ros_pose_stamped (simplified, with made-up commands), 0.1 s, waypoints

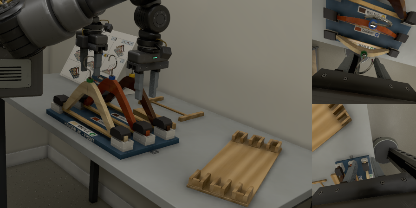R 400 -220 1043, 0 0 -100, -96 -28 0, 40. L 334 69 1041, 0 0 -100, 32 -95 0, 60. Base. Camera -73 -1178 1359, 45 84 -30, 89 -44 9
right_pose: {position: {x: 0.4004, y: -0.2196, z: 1.0426}, orientation: {x: -0.801, y: 0.599, z: -0.002, w: 0.000}}
right_gripper: {position: 0.0397}
left_pose: {position: {x: 0.3343, y: 0.0692, z: 1.0407}, orientation: {x: -0.987, y: -0.161, z: -0.001, w: 0.001}}
left_gripper: {position: 0.0597}
base: {forward: 0.0000, left: 0.0000, turn_left: 0.000}

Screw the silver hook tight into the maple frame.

right_pose: {position: {x: 0.4003, y: -0.2197, z: 1.0426}, orientation: {x: -0.799, y: 0.602, z: -0.002, w: 0.000}}
left_pose: {position: {x: 0.3347, y: 0.0694, z: 1.0408}, orientation: {x: -0.857, y: -0.515, z: 0.000, w: 0.001}}
base: {forward: -0.0005, left: 0.0000, turn_left: 0.000}
